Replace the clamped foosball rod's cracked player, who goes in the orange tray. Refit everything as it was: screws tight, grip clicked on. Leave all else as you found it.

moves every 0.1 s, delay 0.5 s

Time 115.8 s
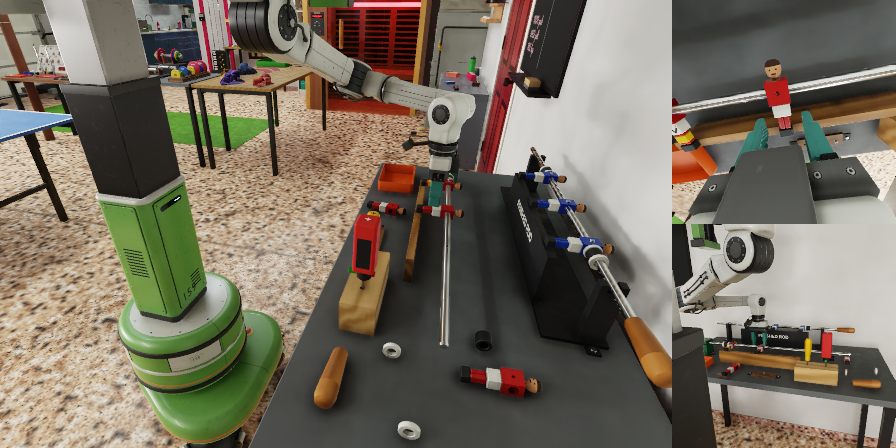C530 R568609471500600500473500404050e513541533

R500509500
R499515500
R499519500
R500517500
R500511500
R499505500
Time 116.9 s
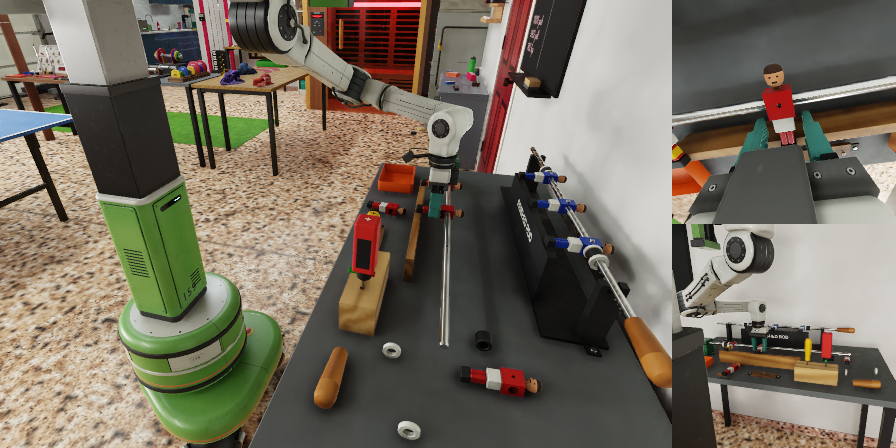C530 R568618471500600500473500404050e512546531

hold
hold
hold
hold
hold
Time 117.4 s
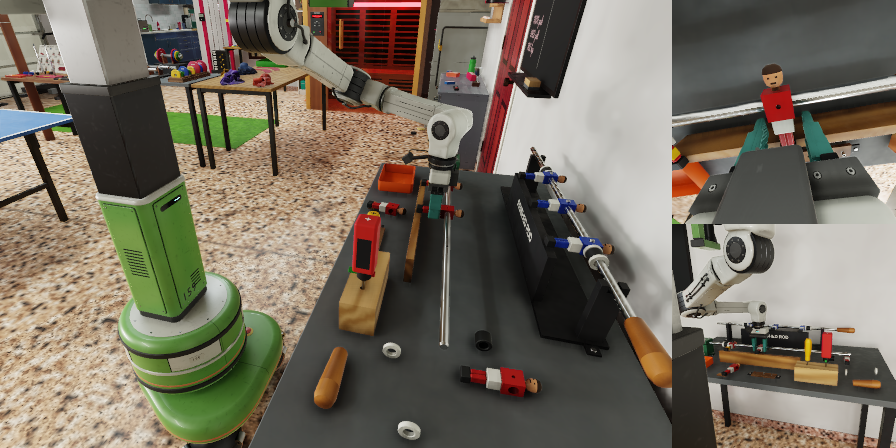C530 R568619471500600500473500404050e512546531

hold
R500500500500500500493
R500500500500500500504
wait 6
R498500495
R497500489
R494499480500500501500e511501492
R492499471500500502500
R489499461501500503500
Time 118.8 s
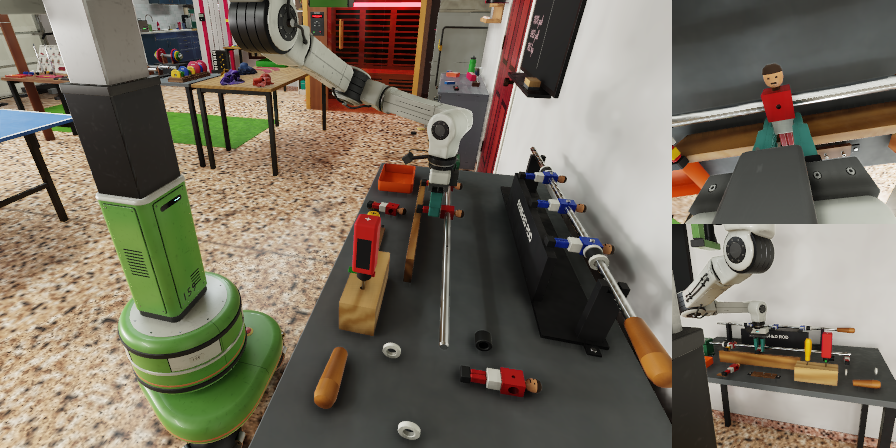C530 R568619471500600500473500404026e512546531

R487499453501500503500
R485499448501500504500
R484498446501500504500e527508464
R484498446501500504500e527506461
R485499446501500504500e524507459
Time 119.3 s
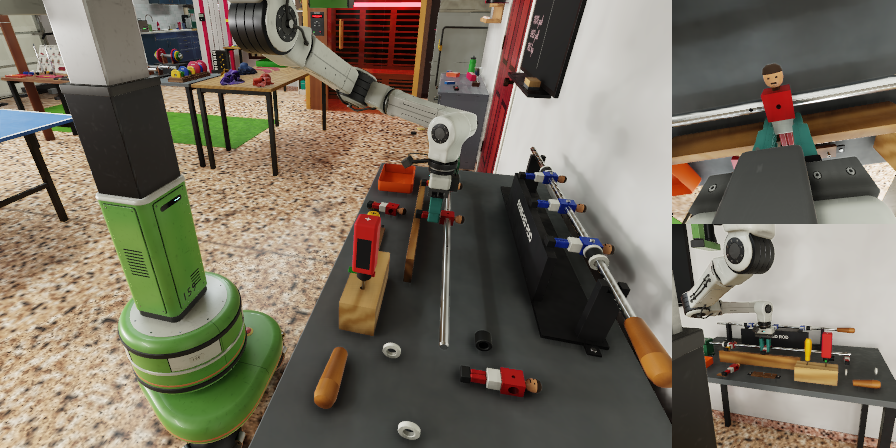C530 R565618461498600500473500404026e516547528

R485499446501500504500e521509456
R485498446501500504500e519508454
R485498446501500504500e517506453
R485499446500500503500e515504452
R485499446500500502500
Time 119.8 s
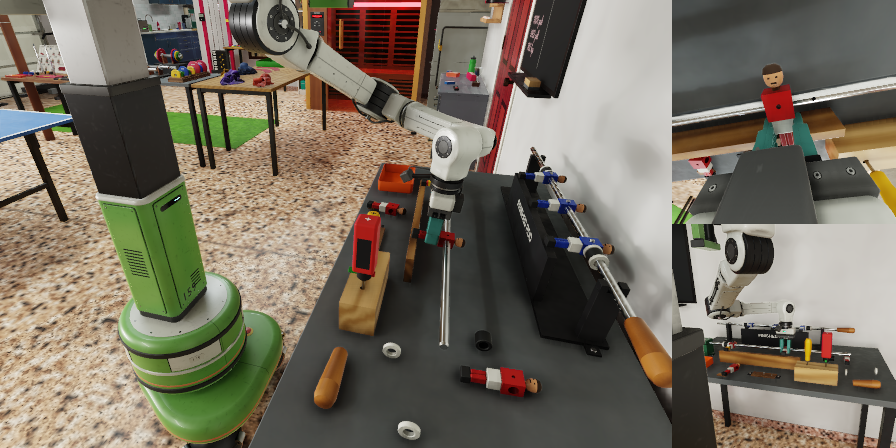C530 R557618433491600503473500404026e529552510

R485499447500500502500
R485499447
R485500447e505498451
R485500446e503495450
R485500446e500495449
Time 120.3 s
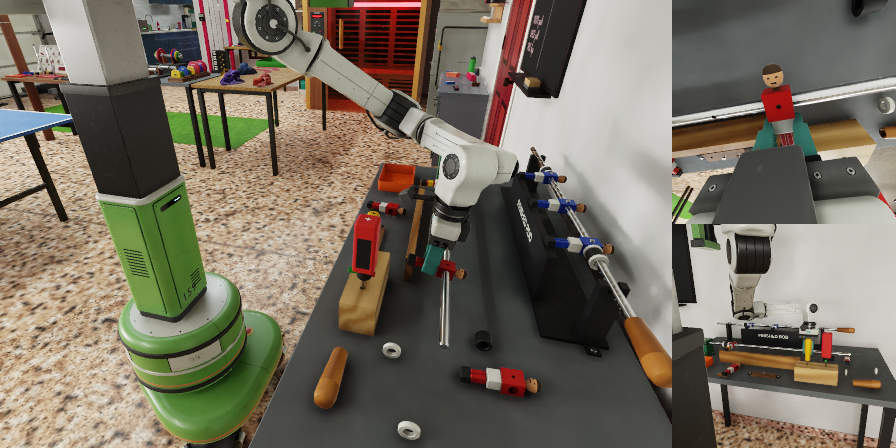C530 R548617402484599505473500404026e540555480

R485500446e496495448
R486500448e494493449
R487500454
R489500462
R492499474
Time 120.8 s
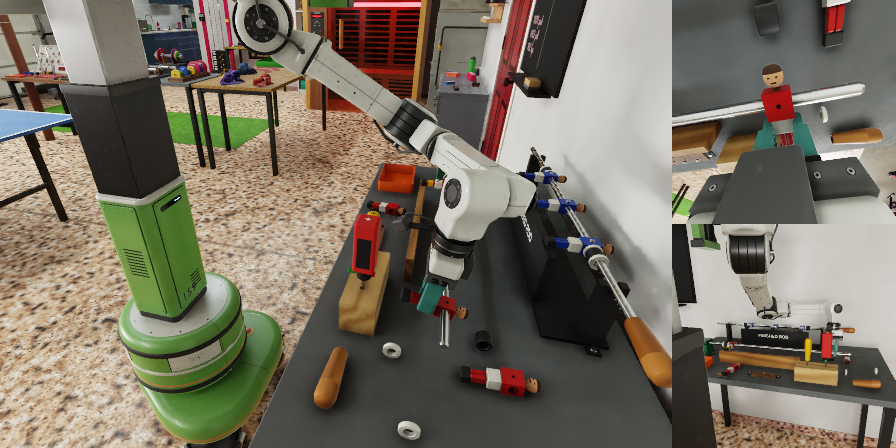C530 R540617373483598505473500404026e542554452

R495500484
R498502492499500498500
R497507496498500495500
R493514496498500492500
R491520495497500490500
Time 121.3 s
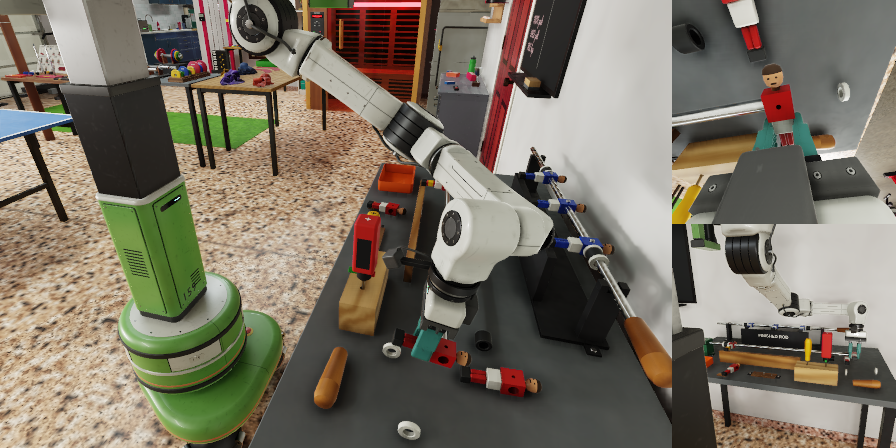C530 R533617351483598505473500404026e538551430

R489523495496500488500
R489522495496500488500e495506499
R492516496498500491500
R496509498499500494500
R498504499
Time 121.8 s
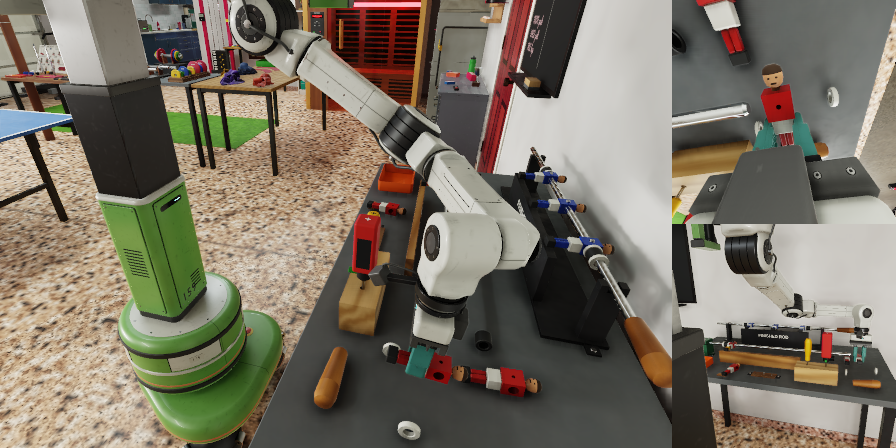C530 R531621348491600503473500404026e537552429

R499501500
hold
hold
hold
R500502500
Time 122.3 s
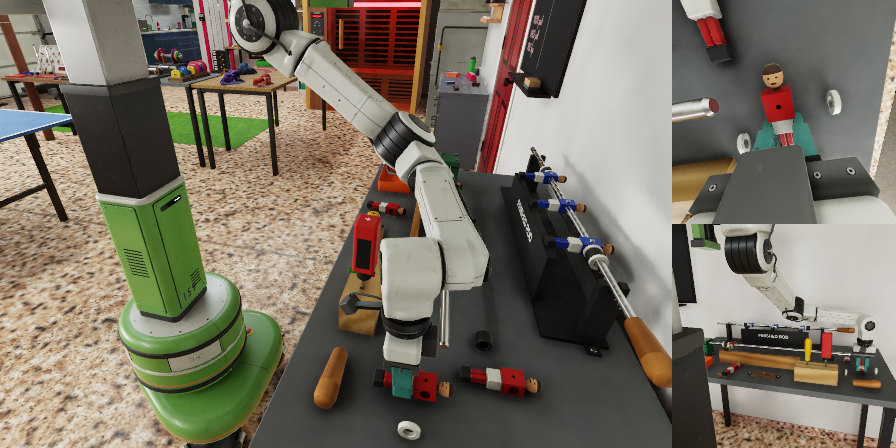C530 R527630346507600498473500404026e534555428

R500505500
R500507500
R500507500
R499506500
R499504500500500500517
R500502500
hold
